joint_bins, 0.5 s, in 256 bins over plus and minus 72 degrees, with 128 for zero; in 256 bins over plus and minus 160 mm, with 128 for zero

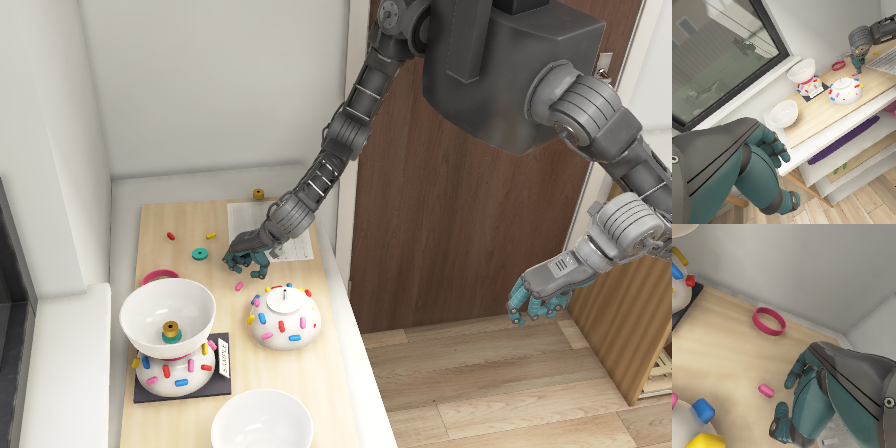R joints 15 11 -35 89 -20 -95 88, 514 -182 37, 1 -1 -100, 54 -84 1, 11, tips 18 29 107, 18 65 108, 6 44 74, -10 40 66. L joints -36 39 56 139 79 -87 -18, 309 425 313, 0 0 -100, -91 42 0, 40, tips 15 -19 125, 23 -74 125, 6 -74 125, -10 -40 66. Torso joints 458. Base. Camera 1119 884 1183, -49 -60 -63, -80 60 4

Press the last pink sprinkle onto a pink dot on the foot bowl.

132 125 128 117 127 133 129 29 128 128 128 128 128 128 128 128 128 128 128 128 128 128 128 128 128 128 128 106 128 128 128 128 128 128 128 128 128 128 128 128 128 128 128 128
